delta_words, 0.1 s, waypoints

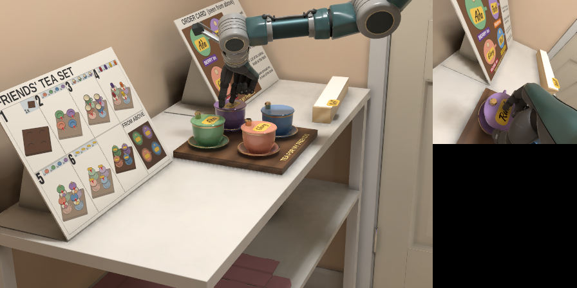R 19 551 1712, -26 96 4, 48 9 87, 24, tips 15 20 125, 15 73 125, 6 44 74, -10 40 66, -22 39 60. Base. Camera 1433, -1 36 93, 100 2 0

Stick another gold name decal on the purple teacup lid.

R right 5 up 3 away 11 tipaway 0t500500500i500500500m500500500r500500498l500500499 B500500500
